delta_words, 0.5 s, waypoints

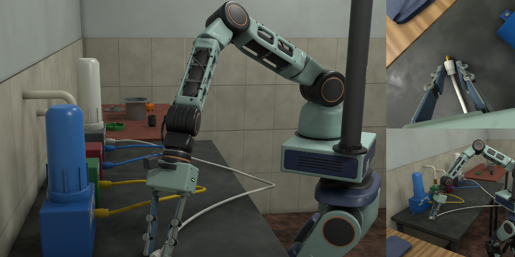R -69 481 938, -18 89 -43, -93 0 38, 29. Base. Camera 1345, 0 23 97, 100 -1 0

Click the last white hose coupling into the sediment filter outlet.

R right 1 down 2 near 1 tipaway 0 close 29 B500500500
